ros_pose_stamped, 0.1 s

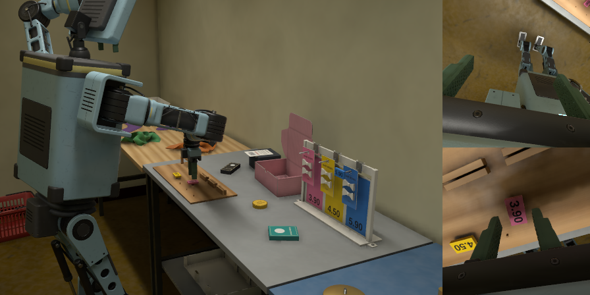R 444 -75 56, 0 0 -100, -40 -92 0, 43. L 270 247 557, 0 0 -100, 0 -100 0, 110. Base. Camera -748 -1607 747, 63 72 -28, 75 -66 0
right_pose: {position: {x: 0.4442, y: -0.0746, z: 0.0556}, orientation: {x: 0.979, y: -0.203, z: -0.001, w: 0.002}}
right_gripper: {position: 0.0426}
left_pose: {position: {x: 0.2698, y: 0.2470, z: 0.5571}, orientation: {x: 1.000, y: 0.000, z: 0.001, w: 0.000}}
left_gripper: {position: 0.1100}
base: {forward: 0.0000, left: 0.0000, turn_left: 0.000}

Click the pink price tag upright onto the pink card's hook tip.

right_pose: {position: {x: 0.4440, y: -0.0750, z: 0.0357}, orientation: {x: 0.978, y: -0.208, z: 0.000, w: 0.002}}
left_pose: {position: {x: 0.2696, y: 0.2469, z: 0.5573}, orientation: {x: 1.000, y: 0.000, z: 0.001, w: 0.000}}
